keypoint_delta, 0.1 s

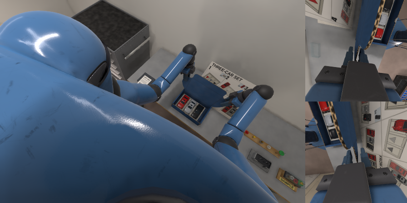R 481 693 274, -19 97 15, 64 0 77, 28. L 249 693 466, 19 97 -15, -63 0 -77, 21. Base. Camera 887, 0 93 38, 100 0 0

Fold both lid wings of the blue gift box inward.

R500500499518501524482501480 L500500500513500517487500484 B500500500
